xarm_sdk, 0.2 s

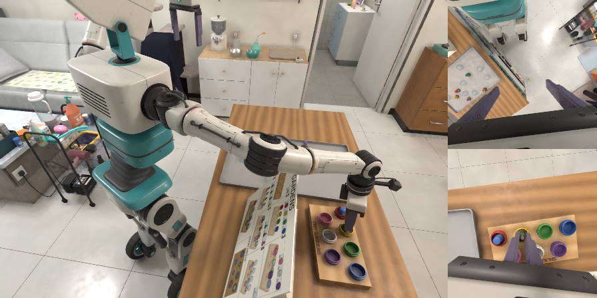R 285 -771 69, 3 -13 -99, -97 -24 1, 15. L 432 89 468, 0 0 -100, 0 100 0, 128. Base. Camera -345 -760 781, 60 50 -63, 64 -77 0
right.set_servo_cartesian([285.2, -770.8, 68.6, 179.7, -7.7, -76.0])
right.set_gripper_position(100)
left.set_servo_cartesian([431.6, 88.6, 467.8, -180.0, 0.0, -180.0])
left.set_gripper_position(850)
base.move(0.0, 0.0, 0.0)

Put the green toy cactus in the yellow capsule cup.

right.set_servo_cartesian([285.2, -770.8, 61.6, 179.7, -7.7, -76.0])
right.set_gripper_position(44)
left.set_servo_cartesian([431.5, 88.7, 467.8, -180.0, 0.0, -180.0])
